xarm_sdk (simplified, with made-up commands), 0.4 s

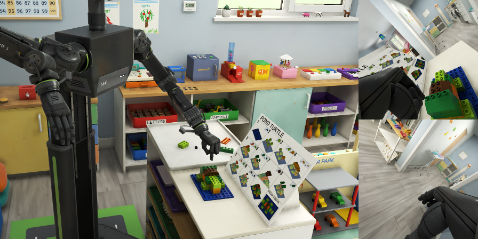R 277 -441 421, -1 0 -100, 92 -39 0, 81, tips 13 -10 103, 18 89 104, 3 90 105, -11 90 102, -24 88 86. L 480 196 104, 28 -12 -95, -89 35 -31, 0, tips 17 -37 68, 14 -40 105, 5 -36 62, -8 -33 56, -19 -32 50. Base. Camera 1008 -1177 910, -41 82 -40, 88 47 5
right.set_servo_cartesian([277.0, -441.5, 420.9, -179.7, 0.1, 67.1])
right.set_gripper_position(850)
right.move_thumb(12.6, -10.4, 103.3)
right.move_index(17.7, 89.0, 104.3)
right.move_middle(3.3, 89.6, 105.3)
right.move_ring(-10.5, 89.9, 102.2)
right.move_little(-23.6, 87.9, 85.7)
left.set_servo_cartesian([480.0, 196.1, 103.7, -162.2, -0.2, -111.6])
left.set_gripper_position(0)
left.move_thumb(17.3, -36.8, 67.7)
left.move_index(14.4, -40.3, 104.6)
left.move_middle(5.2, -36.4, 62.3)
left.move_ring(-8.2, -33.4, 55.6)
left.move_little(-18.7, -32.3, 50.1)
base.move(0.0, 0.0, 0.0)

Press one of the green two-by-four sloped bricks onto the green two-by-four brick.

right.set_servo_cartesian([277.3, -441.4, 420.7, -179.7, 0.1, 67.1])
right.move_thumb(12.5, -10.3, 103.3)
left.set_servo_cartesian([476.2, 186.9, 94.2, -162.3, -0.3, -112.1])
left.move_thumb(17.3, -36.9, 67.8)
left.move_index(13.7, -41.0, 105.0)
left.move_middle(5.2, -36.3, 62.6)
left.move_ring(-8.4, -33.2, 55.8)
left.move_little(-18.7, -32.3, 50.0)
